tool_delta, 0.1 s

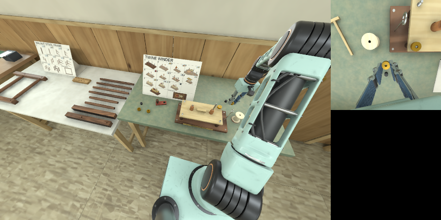R 467 591 482, 0 100 1, -100 0 -3, 25. Base. Camera 691, 0 82 57, 100 0 0

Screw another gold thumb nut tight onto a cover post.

R518516470499500451475 B500500500
